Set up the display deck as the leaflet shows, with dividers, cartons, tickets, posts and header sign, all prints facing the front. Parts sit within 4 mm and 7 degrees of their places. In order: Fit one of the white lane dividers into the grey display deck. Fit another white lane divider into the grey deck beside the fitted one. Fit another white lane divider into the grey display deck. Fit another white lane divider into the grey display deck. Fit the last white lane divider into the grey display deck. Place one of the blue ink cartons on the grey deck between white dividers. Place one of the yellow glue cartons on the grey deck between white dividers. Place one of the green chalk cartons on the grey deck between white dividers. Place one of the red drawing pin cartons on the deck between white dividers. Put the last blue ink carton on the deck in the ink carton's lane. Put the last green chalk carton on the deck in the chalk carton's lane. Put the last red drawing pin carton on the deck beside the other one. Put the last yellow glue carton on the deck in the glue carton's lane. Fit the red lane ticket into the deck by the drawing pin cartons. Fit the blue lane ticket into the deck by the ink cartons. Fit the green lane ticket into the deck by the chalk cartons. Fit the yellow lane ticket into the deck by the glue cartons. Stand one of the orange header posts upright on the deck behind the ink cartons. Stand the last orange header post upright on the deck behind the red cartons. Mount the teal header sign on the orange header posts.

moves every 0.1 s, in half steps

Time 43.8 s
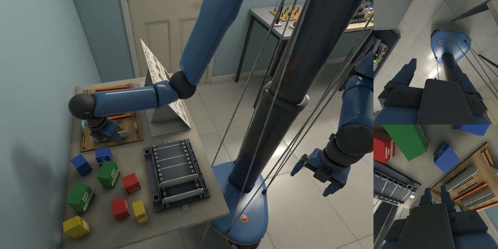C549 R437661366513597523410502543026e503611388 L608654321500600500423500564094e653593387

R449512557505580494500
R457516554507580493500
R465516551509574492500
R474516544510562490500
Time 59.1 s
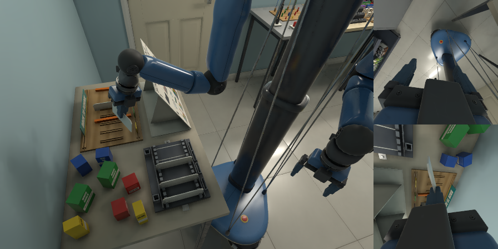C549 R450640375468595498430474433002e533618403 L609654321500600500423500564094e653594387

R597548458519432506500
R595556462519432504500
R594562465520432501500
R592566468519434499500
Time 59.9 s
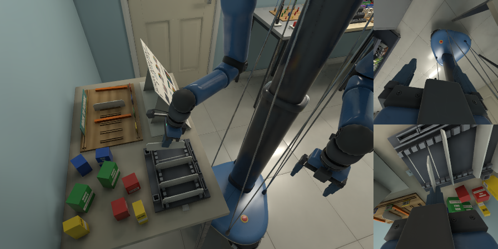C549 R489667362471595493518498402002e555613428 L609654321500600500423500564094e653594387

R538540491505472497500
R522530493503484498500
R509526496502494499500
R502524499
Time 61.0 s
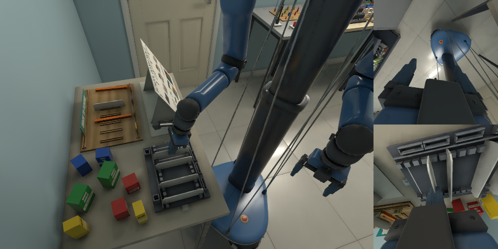C549 R493675361473596492529500404002e554612431 L609654321500600500423500564094e653593387

R500506500
R500514500502500499500
R501518502
R501518502
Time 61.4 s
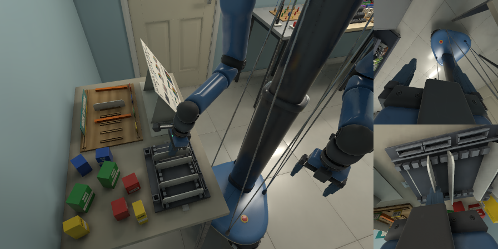C549 R493678361474596492529500404002e554612431 L609654321500600500423500564094e653593387

R500516500
R500512500
R500506500
hold
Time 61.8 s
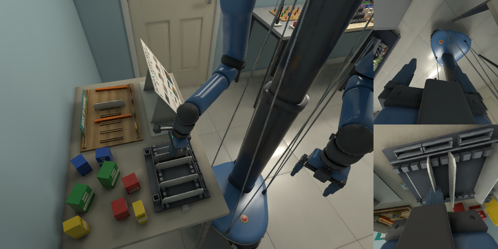C549 R493680361474596492529500404002e554612430 L609654321500600500423500564094e653593387

hold
R498504501500500500524
hold
hold
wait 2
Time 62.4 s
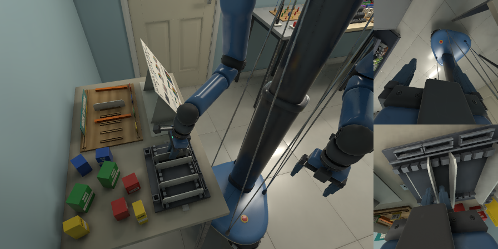C549 R493680361474596492529500404026e554612430 L609654321500600500423500564094e653594387

hold
R502496499
R502488499
R500478500
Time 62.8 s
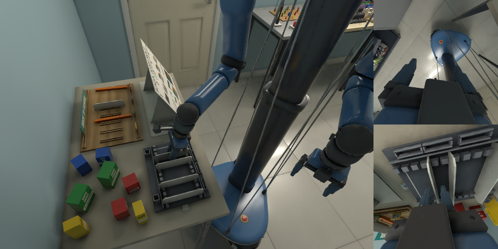C549 R493679361474596492529500404026e554612430 L609654321500600500423500564094e653593387

R500470500
R500466500
R498466501
R498468501
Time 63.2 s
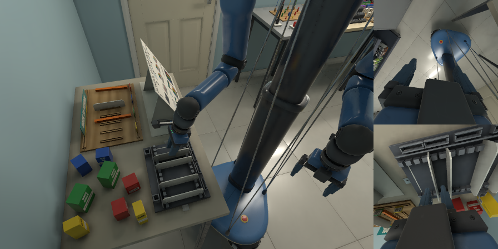C549 R493672361474596492529500404026e554612431 L608654321500600500423500564094e653593387

R494470502498504501500
R488472503498510501500
R476468507496518501500
R464464510492528503500
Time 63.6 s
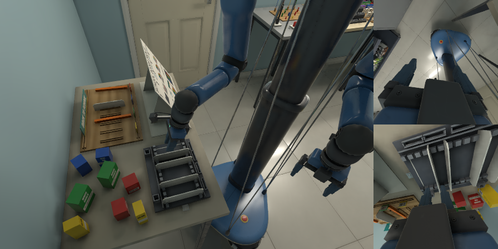C549 R490665362473596492522498402026e555612429 L609654321500600500423500564094e653593387

R441456521488546503500
R421448530482560502500
R409450538479568502500
R406452543478570500500
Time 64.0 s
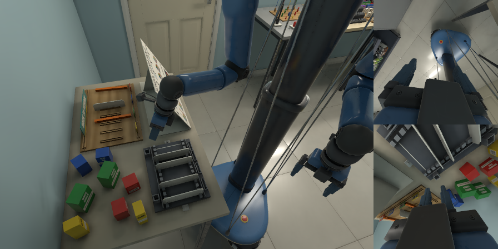C549 R474655368468594493479485403026e555615419 L609654321500600500423500564094e653593387

R406456550482568498500
R406460557482568495500
R409462562481568494500
R411464568484566491500
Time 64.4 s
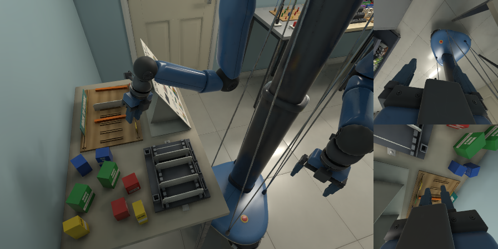C549 R453645380468595495433474430026e543618407 L609654321500600500423500564094e653593387

R414468573486566490500
R417472576488566489500
R420478579488568486500
R423484579489570483500
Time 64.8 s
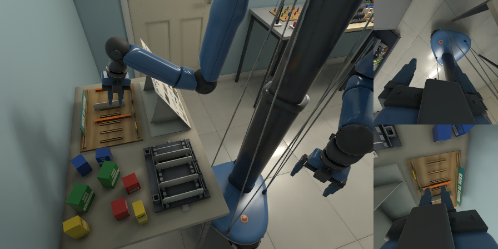C549 R434639397476597499406476475026e520617403 L609654321500600500423500564094e653593387

R429494580492572484500
R435504578493576483500
R444516574495578482500
R453528569496578483500
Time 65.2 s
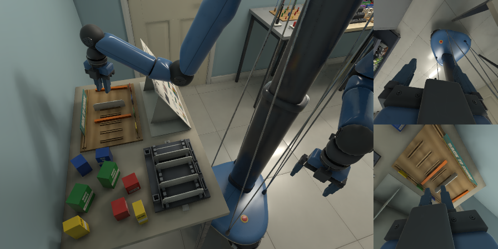C549 R420640414491600503406490533026e499611407 L608654321500600500423500564094e653593387

R462542562500580486500
R471554556501580484500
R479568551503578486500
R483578543505574487500
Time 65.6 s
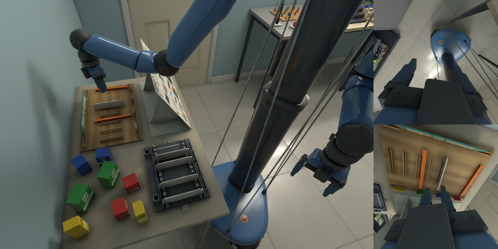C549 R412652427506600504442500581026e487604412 L608654321500600500423500564094e653593387

R488582532505558489500
R493578522504540495500
R500564510503522498500
R500542500
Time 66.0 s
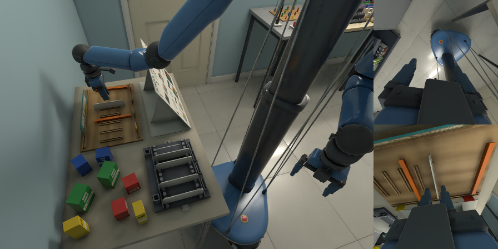C549 R411669433514599504472500596026e481599415 L608654321500600500423500564094e653593387

R501520497
R502508499
R502502499500500500500
hold
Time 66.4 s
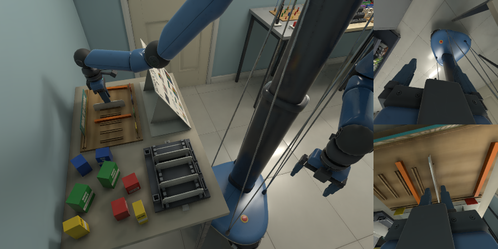C549 R411672433513599504472500596026e480598415 L609654321500600500423500564094e653593387

hold
hold
R502520499
R502540499
R500540500
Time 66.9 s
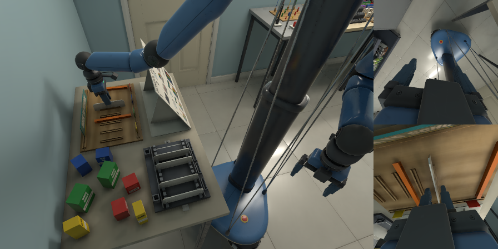C549 R411677433514599504472500596026e479598415 L609654321500600500423500564094e653594387

R498530501498500501474
R500518500
R500506500
hold
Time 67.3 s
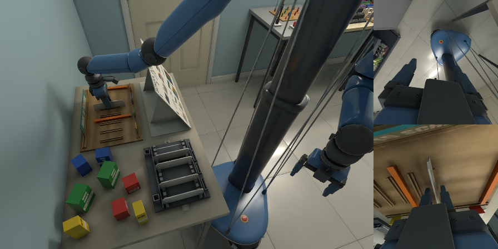C549 R411681433513599503472500596018e477596416 L608654321500600500423500564094e653593387

hold
hold
hold
hold
hold
